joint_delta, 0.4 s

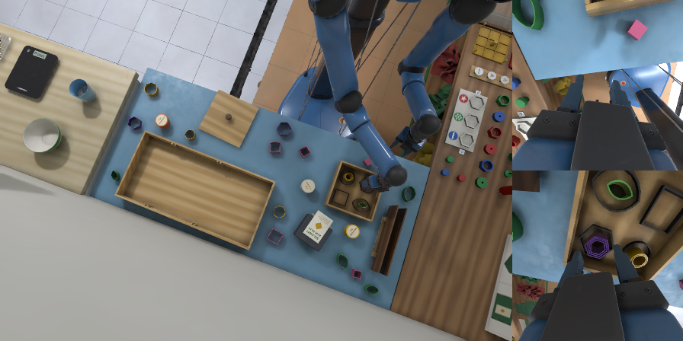R joints -32 40 57 0 -96 20, 573 94 68, 1 0 -100, 21 -98 0, 55. L joints -3 -3 126 0 -113 -34, 423 198 100, 17 -1 -99, -60 -80 -9, 48. Torso joints 731. Base. Camera 739 -398 1371, -15 -1 -99, -5 100 0

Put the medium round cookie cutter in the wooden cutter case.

R500505544500449500500 L500499501500501500500 B500500500
